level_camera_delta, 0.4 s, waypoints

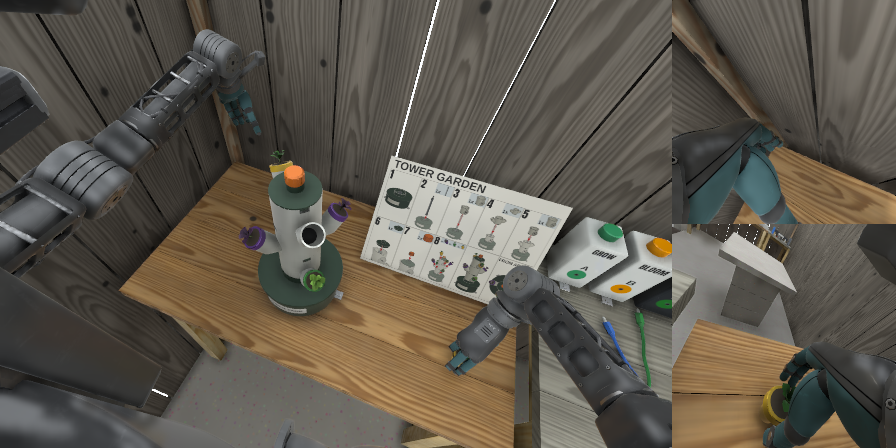R 337 730 192, -1 100 1, -78 0 -63, 64, tips 15 7 125, 23 87 125, 6 85 125, -10 40 66. L -205 521 730, 30 94 -17, 46 -30 -83, 96, tips 16 17 120, 21 -108 123, 4 -112 123, -12 -112 119. Base. Camera 779, 4 79 61, 100 -5 0

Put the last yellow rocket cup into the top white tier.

R501505500500500500486t500507500i500492500m500492500r500500500 L500500500t500501500i500496497m500499500r500500500 B500500500
